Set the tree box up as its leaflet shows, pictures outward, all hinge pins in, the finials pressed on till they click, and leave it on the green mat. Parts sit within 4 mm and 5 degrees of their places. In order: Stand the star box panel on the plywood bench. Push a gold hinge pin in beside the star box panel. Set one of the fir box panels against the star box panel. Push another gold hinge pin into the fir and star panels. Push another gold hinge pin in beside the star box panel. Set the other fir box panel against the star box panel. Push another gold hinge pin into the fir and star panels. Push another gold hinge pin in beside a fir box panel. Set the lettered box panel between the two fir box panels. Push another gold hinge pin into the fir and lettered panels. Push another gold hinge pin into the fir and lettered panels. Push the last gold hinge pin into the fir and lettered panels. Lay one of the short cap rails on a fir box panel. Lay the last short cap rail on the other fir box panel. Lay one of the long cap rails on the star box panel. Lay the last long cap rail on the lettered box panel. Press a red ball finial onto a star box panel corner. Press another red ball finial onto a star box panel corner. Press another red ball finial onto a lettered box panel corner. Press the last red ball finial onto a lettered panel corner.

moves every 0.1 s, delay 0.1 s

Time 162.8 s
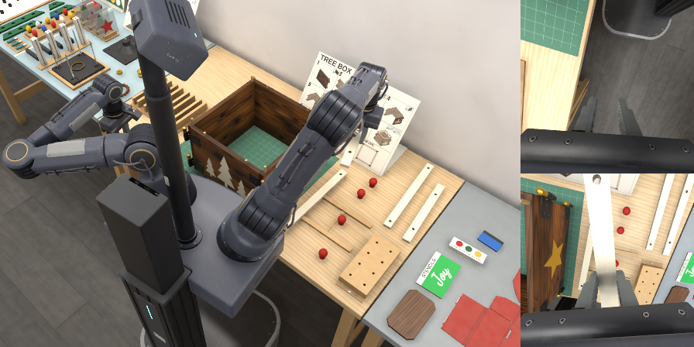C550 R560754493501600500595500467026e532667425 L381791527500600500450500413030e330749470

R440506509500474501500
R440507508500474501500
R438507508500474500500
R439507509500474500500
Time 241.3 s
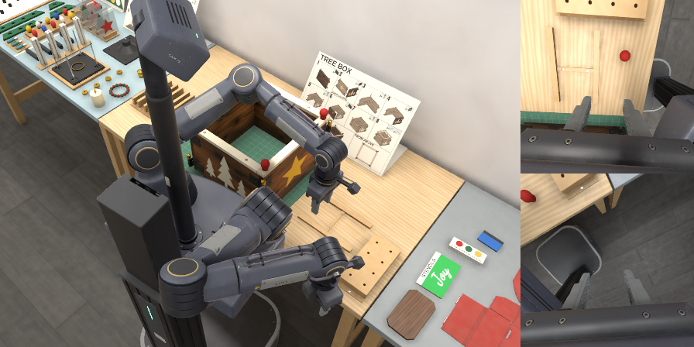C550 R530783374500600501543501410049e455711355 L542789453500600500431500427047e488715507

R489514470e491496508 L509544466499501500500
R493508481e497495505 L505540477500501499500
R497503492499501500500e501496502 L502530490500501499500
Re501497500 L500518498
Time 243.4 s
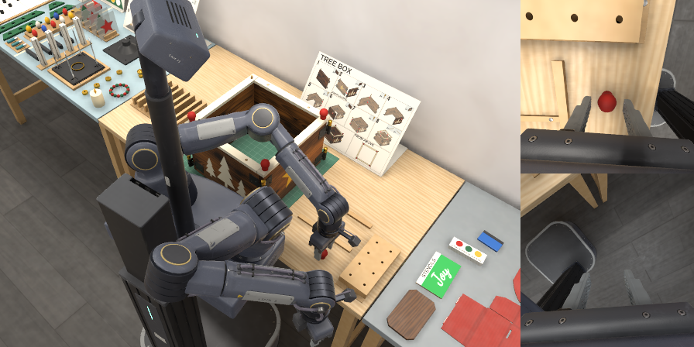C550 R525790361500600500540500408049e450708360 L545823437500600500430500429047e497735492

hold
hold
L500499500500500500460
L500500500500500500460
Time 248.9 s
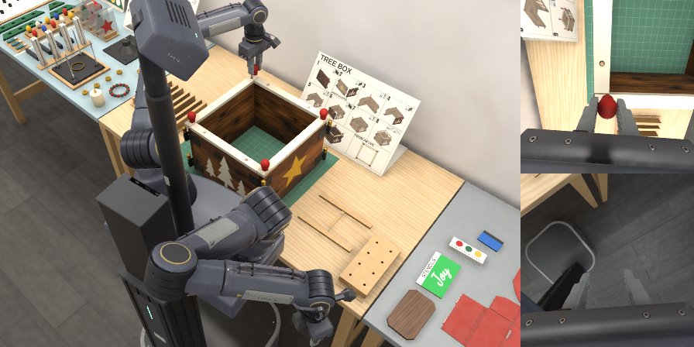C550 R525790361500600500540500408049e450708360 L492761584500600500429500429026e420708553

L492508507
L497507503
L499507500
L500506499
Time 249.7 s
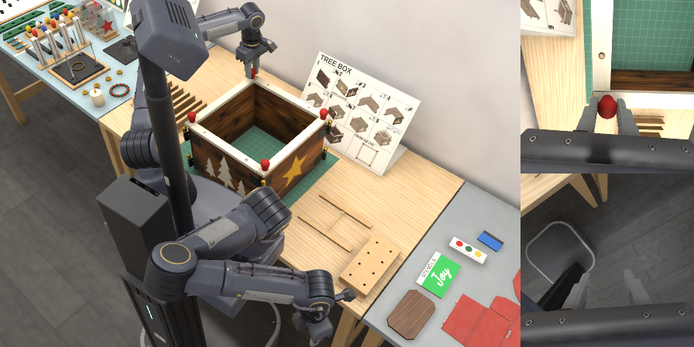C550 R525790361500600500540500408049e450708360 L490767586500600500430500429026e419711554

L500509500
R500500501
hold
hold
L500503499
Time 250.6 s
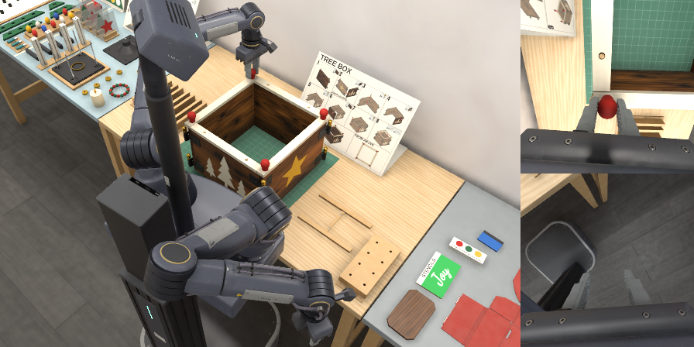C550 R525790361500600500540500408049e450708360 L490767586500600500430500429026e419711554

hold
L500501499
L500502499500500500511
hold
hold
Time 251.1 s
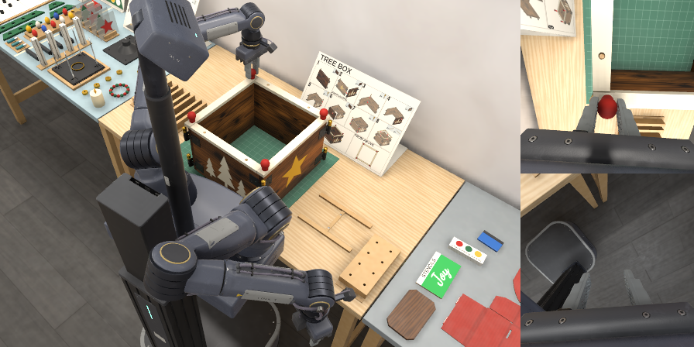C550 R525790361500600500540500408049e450708360 L490767586500600500430500429026e419711554

hold
L500498500
L500489500
L499481499
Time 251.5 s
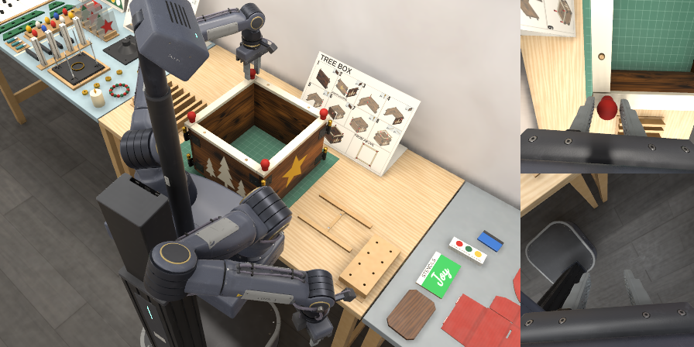C550 R525790361500600500540500408049e450708360 L490767586500600500430500429037e419711554

L499479499
L500482500
L500489500
hold
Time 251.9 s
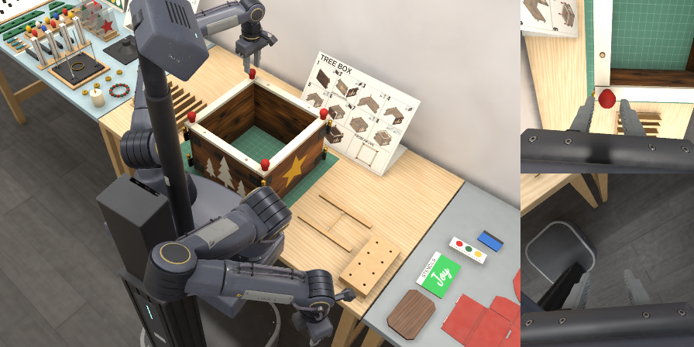C550 R525790361500600500540500408049e450708360 L490759586500600500429500429037e420707552

hold
L500500500500500500463
hold
hold
L499499499
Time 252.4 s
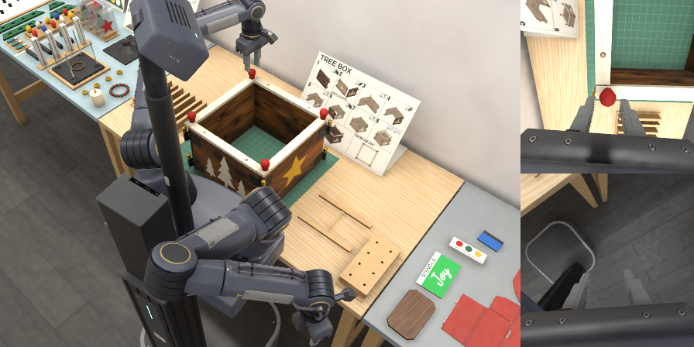C550 R525790361500600500540500408049e450708360 L490759586500600500429500429037e420707552

hold
hold
hold
hold
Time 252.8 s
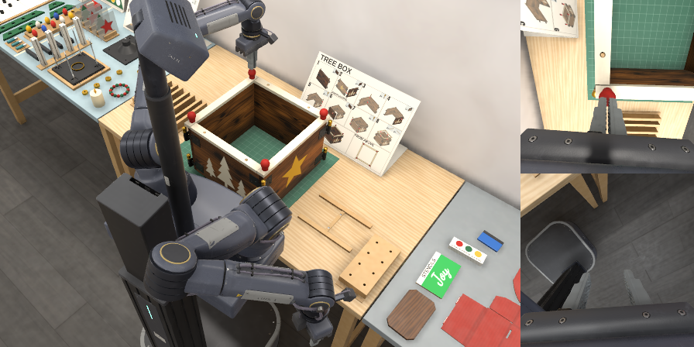C550 R525790361500600500540500408049e450708360 L490759586500600500429500429000e420707552

L500500500
L500502500
L500504499
L499505499
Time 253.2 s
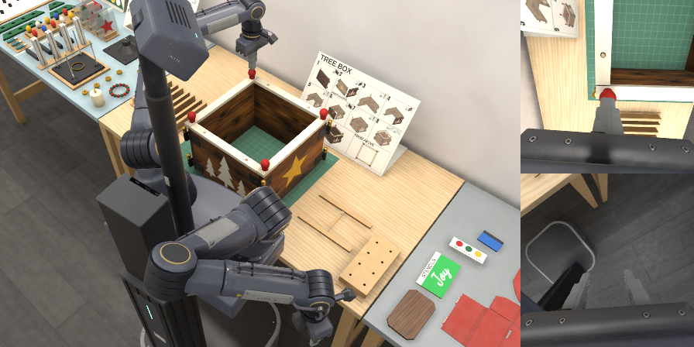C550 R525790361500600500540500408049e450708360 L490759586500600500429500429000e420708552

L499505500
hold
hold
L500504499
L500508499
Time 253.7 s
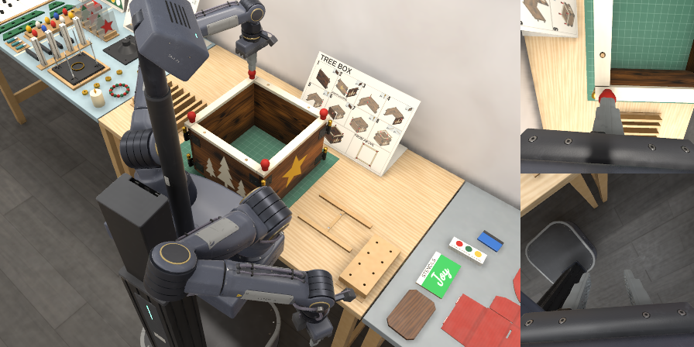C550 R525790361500600500540500408049e450708360 L490761586500600500430500429000e420708553

L500511500
L499514500e498508504
hold
L500514500
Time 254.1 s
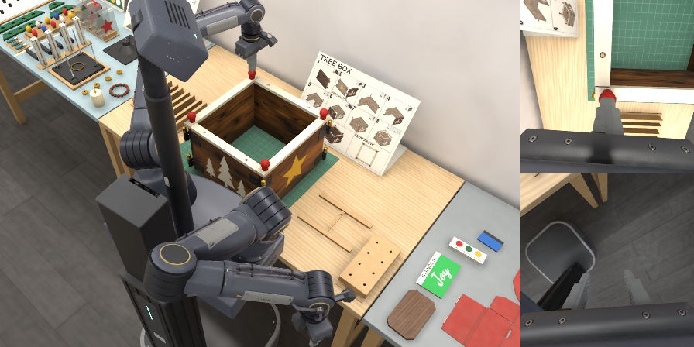C550 R525790361500600500540500408049e450708360 L490761586500600501430501429000e419708553

hold
hold
L500503500
L498492500498500501512
L491478499499500500500
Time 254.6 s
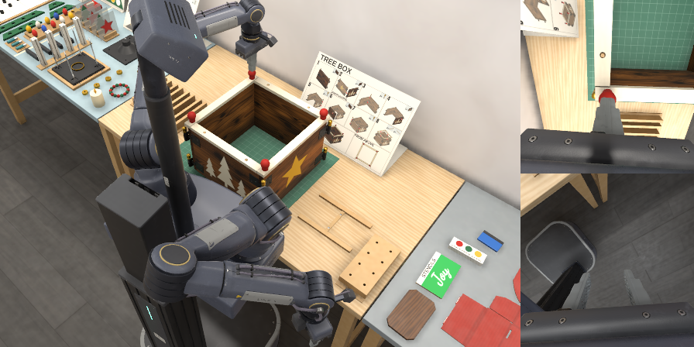C550 R525790361500600500540500408049e450708360 L490761586500600500430500429000e420708553

L482468498500500500536
L469471497e474485492
L461479497500500500540e466487492
L459483497500500500540e464488490
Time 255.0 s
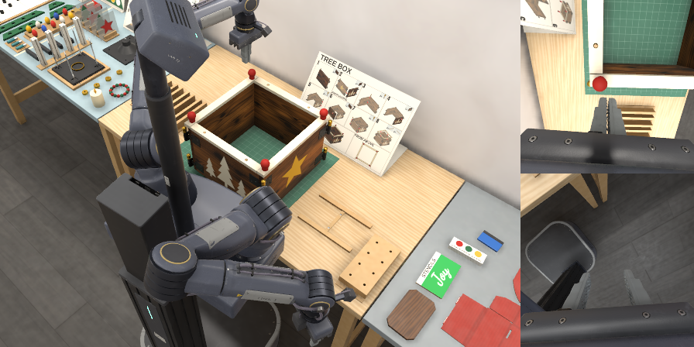C550 R525790361500600500540500408049e450708360 L483751586500600500430500429009e414703550

L463485497500500500540
L473489498500500500528
L480492499
L490496499
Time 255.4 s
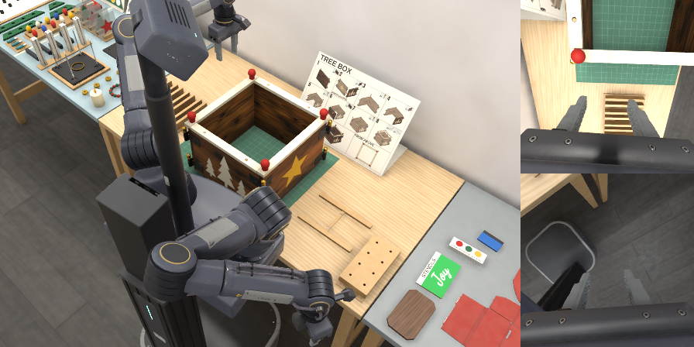C550 R525790361500600500540500408049e450708360 L467745585500600500430500429066e401698546

hold
hold
hold
hold
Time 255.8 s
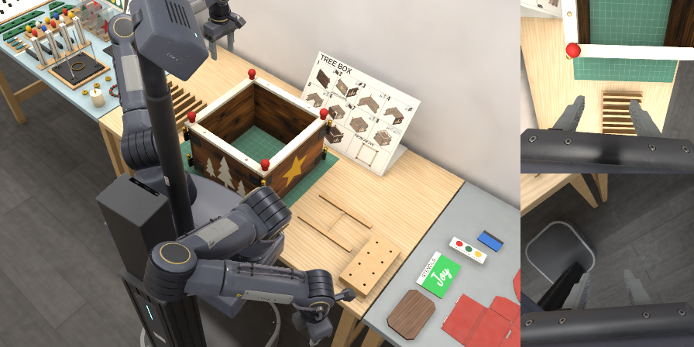C550 R525790361500600500540500408049e450708360 L465744585500600500430500429066e399697545

hold
hold
hold
hold
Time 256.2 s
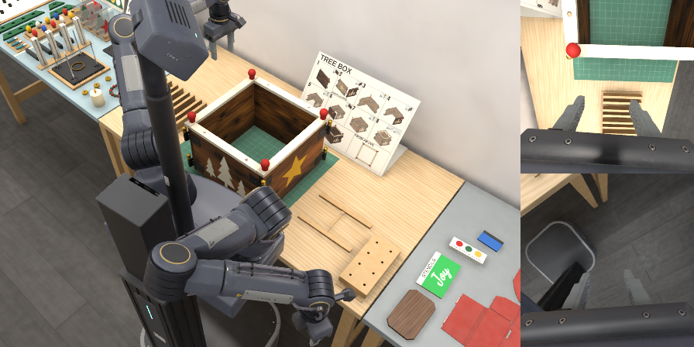C550 R525790361500600500540500408049e450708360 L465744585500600500430500429066e399698545

hold
hold
hold
hold
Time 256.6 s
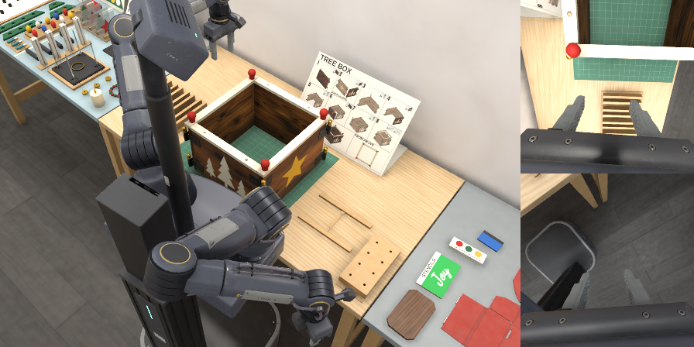C550 R525790361500600500540500408049e450708360 L465744585500600500430500429066e399698545

done
